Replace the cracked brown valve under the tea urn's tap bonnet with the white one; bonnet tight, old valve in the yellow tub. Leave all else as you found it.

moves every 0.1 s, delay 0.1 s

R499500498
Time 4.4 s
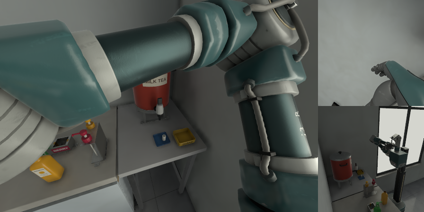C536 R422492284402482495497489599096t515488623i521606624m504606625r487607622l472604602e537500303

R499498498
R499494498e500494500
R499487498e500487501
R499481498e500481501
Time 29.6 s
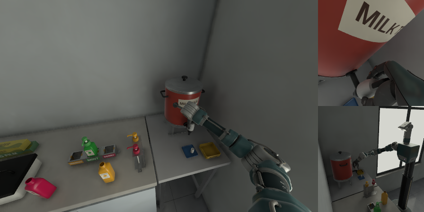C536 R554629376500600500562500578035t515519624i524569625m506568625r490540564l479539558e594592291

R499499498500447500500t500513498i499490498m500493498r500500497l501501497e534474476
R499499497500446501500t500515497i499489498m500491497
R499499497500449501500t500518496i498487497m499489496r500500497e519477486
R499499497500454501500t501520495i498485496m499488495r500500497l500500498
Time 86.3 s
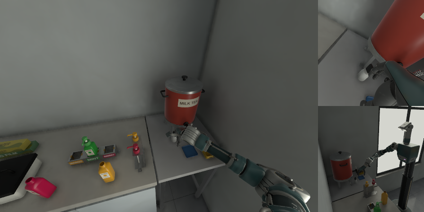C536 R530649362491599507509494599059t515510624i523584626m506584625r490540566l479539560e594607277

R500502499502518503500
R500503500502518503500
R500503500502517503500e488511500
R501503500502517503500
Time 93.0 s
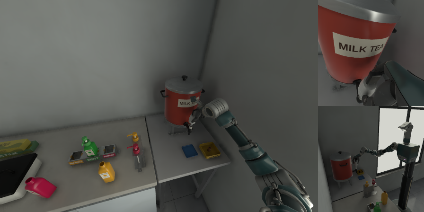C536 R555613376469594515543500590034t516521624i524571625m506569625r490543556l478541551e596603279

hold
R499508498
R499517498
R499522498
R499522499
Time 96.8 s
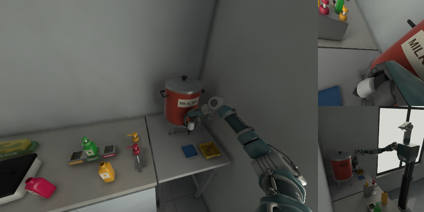C536 R554627377500600500408500540050t515514624i524580626m507579625r490540566l478539560e590593294

R498499499500451500500
R499498499500453500500t500503500i499497500m500497500
R499498498500462500500t500505500i499494500m500495500
R500498497500473499500
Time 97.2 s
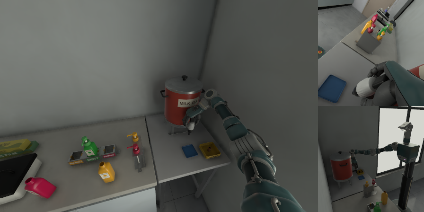C536 R554627377499600500404499471048t515515624i524578626m507578625r490540566l478539560e576586308

R500499497500485499500t500504500i500494500m500495500
R500499498t500504500i500494500m500495500
Rt500504500i500499500m500495500
Rt500504500m499500500
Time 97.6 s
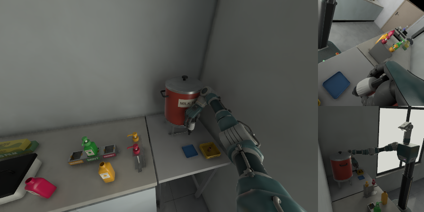C536 R554627377500600500412499453038t515520624i524574626m507572625r490540566l478539560e573583312

R500500498501502499500t500504500m500501500
R499500498501512499500t500507499i500492499m500495499r500500499l500500499
R498500497500524500500t501514496i499487497m500490497r500500497l501500497
R499500497500539500500t502522494i499484497m499487496
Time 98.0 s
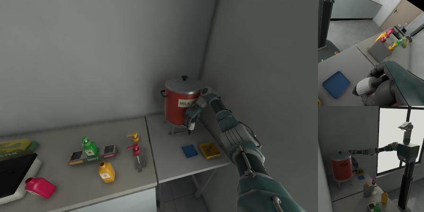C536 R554627377501600500407501464035t515522625i524573626m506572625r490540565l478539559e577587307

R500500497500550500500i498487497r500500497
R500500497500555500500t504523494i498487497m500490497r500500497l501500498
R499500497500556500500l500500498
R499500496501553500500t506523494r500500497l500500498
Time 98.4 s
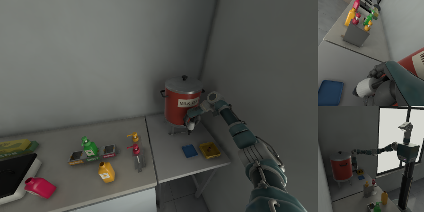C536 R554627377501600499407501536033t513522624i524571626m506570625r491540562l479539556e592595291

R498500496501550500500r500500497l500500498
R498500496501549500500e512505481
R498500496500548500500t507523494r500501497l500501498e503509488
R498500497500550500500
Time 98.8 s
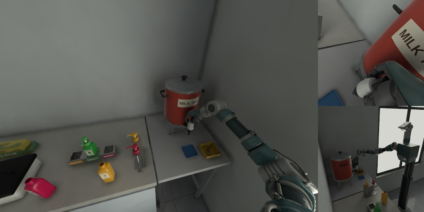C536 R554627376501600500456500590033t513523624i524571626m506570625r491540559l479539554e598597282

R497501497500553500500
R497501497500555500500r499501499l500501499
R497501498500556500500
R497500498500551499500t503513497i499492498m500494498r500501500
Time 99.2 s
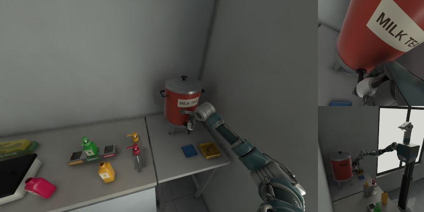C536 R554628376499600500533500594033t514523624i524572626m506570625r490541557l478541552e588604287

R497500499500540499500t500501500i500499500m500499500r501500500l500499501
R498500499500526499500t500499500i500501500m500501500r501499500
R498500499500512499500t501499500i500502500m500502500r500499500
R498500499500498499500t502499500i500503500m500502500
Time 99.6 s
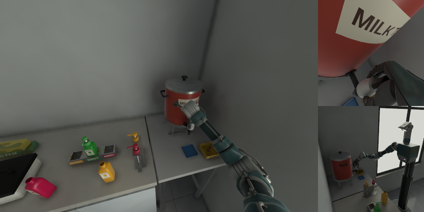C536 R554627376500600501575500566036t512520624i524573626m506571625r491541557l478540553e579608293

R499500499499485500500t502498500i500503500m500503500
R500500499499471500500t502493500i500506500m500508500r500499502l501500502
R500499499500456500500t501494500r500499506l501499504
R499499498500447500500t501496500m500505500l500499503
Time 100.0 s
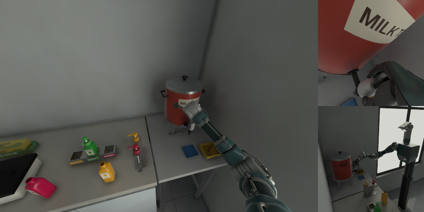C536 R554628376500600499552500586046t514516624i524577626m506577625r491540558l479540554e588605287

R499498499500445501500m500501500
R498498500501446501500r500500502l500500502
R498498500501449501500r500500502e522472496
R498499500501452501500e516470504
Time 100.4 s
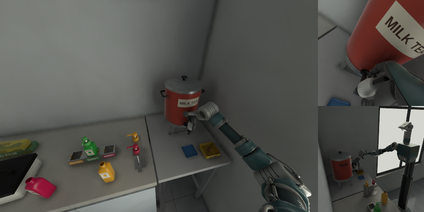C536 R553628376501600499474501596051t515514624i524580626m506580625r491540563l478539557e599595282

R500498500501454501500r499500502l500500502
R500498500500454501500
R499499500500451501500
R498499500500448500500r500501501
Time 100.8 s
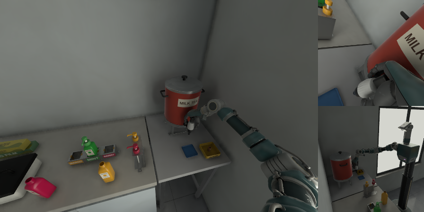C536 R554627377500600499418501557051t515514624i524580626m506580625r490540565l478539559e595591290

R498499499500445500500
R499498499501444500500t500501500i499499500m500499500
R499498499501451500500t500505500i499495500m500495500
R499498498500463499500
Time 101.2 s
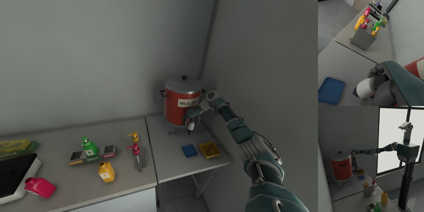C536 R553627377499600500402499480050t515514624i524579626m506579625r490540566l478539559e579586306

R500498497500477499500t500505500i500495500m500495500
Rt500504500i500495500m500495500
R500499497500498499500t500504500i500495500m500495500
Rt500504500i500499500m500495500
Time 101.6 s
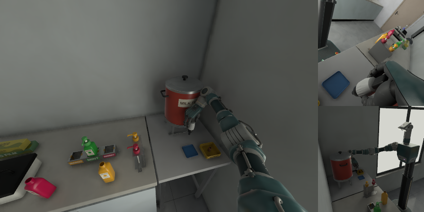C536 R554627377500600500411500454038t515520624i523574626m506573625r490540566l478539559e574583311

Rt500499500m500495500
R500500498500508500500t500501500i500497500m500499500
R499500498500519500500t501510498i500492498m500496498r500500498l501500499
R500500497500533500500t502520496i499489498m500493497r500500497l501500497e529514477
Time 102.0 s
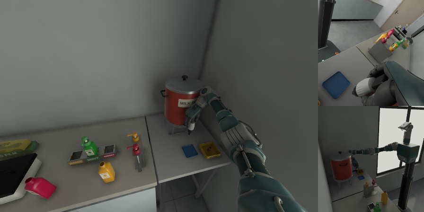C536 R554627377500600500408500461036t515520624i524573626m506570626r490540566l478539559e577585308

R500500497500546500500t503524494i499488497m500489496
R500500497500553500500m500490497r500500497
R500500497500556500500t505524493i498488497m500489496r500500497l501501498
R499500496501554500500t505523494l501501498
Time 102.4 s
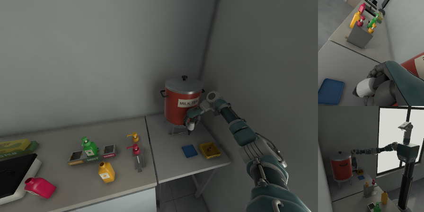C536 R554628377501600499404501528033t513522624i524571625m506569625r490540563l479539556e594591292

R498500496501550500500t506523494r500500497l501501498
R498500496500547500500l500500498
R498500497500546500500r500501497l500500498
R498500497500546500500e500507495
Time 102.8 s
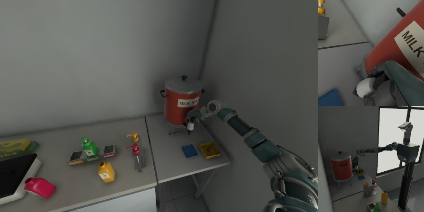C536 R554628376500600499448501586033t513523624i523571625m506570625r490540560l479540554e602589282

R497500496500549500500t506523494r500501498l500501498
R497500497500552500500
R497500497500554499500i499487497r500501498
R497500498500555499500t505521495i499488498m499490497l500501499
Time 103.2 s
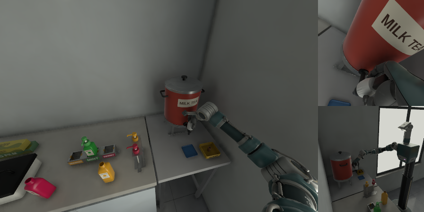C536 R554628376499600500520500598033t514523624i524572625m506569625r490541557l479541552e595597286

R497500498500547499500t502509498i499495499m500495499r500501500
R498500499500536499500t499500500i499500500m500501500r500499501l500500501
R498500499500522499500t500499500i500501500l500499501
Rt501499500i500502500m500502500
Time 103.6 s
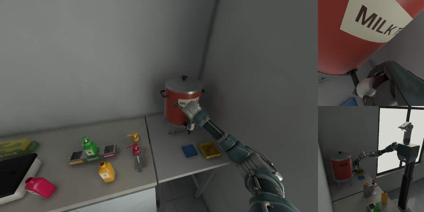C536 R554628376500600500573500568035t513521624i523572626m506570625r491541557l478541552e583603294

R499500499500494500500t502498500i500503500m500502500
R499499499500480500500t501497500i500504500m500503500
R499499499500466500500t501493500i500506500m500508500r500500503l501499503
R499499499500453500500t501495500i500504500m500507500r500499504l500499503e536481478
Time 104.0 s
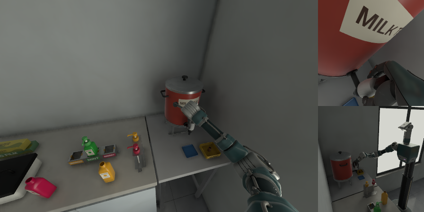C536 R554628376500600500561500579041t514518624i524576626m506574625r490541558l478541552e589601290

R499499498500446500500
R499499498500445500500m500501500r500500505l500500502
R498499499500448501500e523471490
R498498501501453501500l501500502e516471498
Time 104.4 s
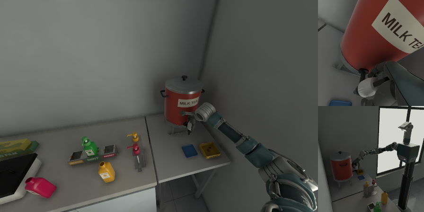C536 R553628376501600499487501599050t515514624i524579626m506580625r491540563l478540556e601590283

R500498501501456501500r499500502e507480504
R500498500500457501500l500500502
R499498500500456501500
R498499499500452501500l500500502
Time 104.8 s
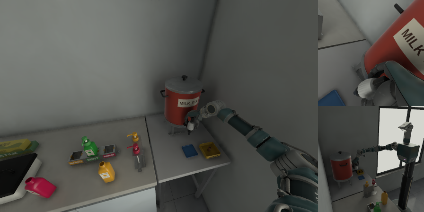C536 R554628377501600499429501570050t515514624i524579626m506580625r490540566l478540558e601586287

R498499499501448500500
R498499500501445500500
R498499499500444500500t500501500i500499500m500499500l501499501
R498498498500451500500t500505500i500495500m500495500
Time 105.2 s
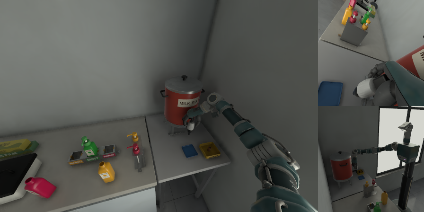C536 R553628377500600500400500500050t515514624i524579626m506580625r490540566l478540559e585586303

R499498498500463499500
R500498497500477499500t500505500i500495500m500495500
R500498497500490499500t500504500i500494500m500495500
Rt500504500i500494500m500495500
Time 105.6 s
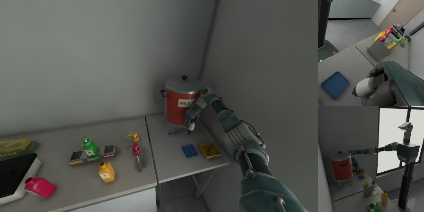C536 R553628376499600500411499454040t515518624i524574626m506574625r490540566l479539560e575582310

Rt500499500i500499500m500495500
Rm500495500
R500500498500508500500m500498500
R500500498500519500500t501510499i500493499m500496499r500500499l500500499
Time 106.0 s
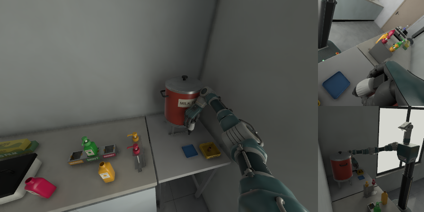C536 R553628377500600500411500455038t515518624i524573626m506569626r490540566l479539560e576582310

R501500497500533499500t501518497i499489498m500494497r500500497l500500497
R500500497500546499500t502525494i499486497m500489496l501500497e541513465
R500500497501554500500r500500497
R500500497501556501500t505523494i498487497m499488496r500500497l501501497
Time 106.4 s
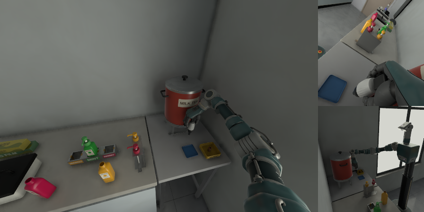C536 R554628376501600500400501508033t512521624i524570626m506569625r490540563l479539557e592587296

R500499497500553501500t506523494
R499499496500549500500r500500497
R498500496500546500500i498486496r500501497l500500498e516497480
R498500496501544500500e506507487
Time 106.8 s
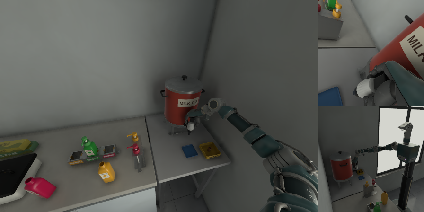C536 R554628376501600499434501575033t513522624i524571626m505569625r490540560l479540554e603586283

R498500496500544500500t506523494r500501497l500500498e499511494
R498500496500547500500e493513501
R498500497500551500500
R498500497500554499500r500501499l500501499
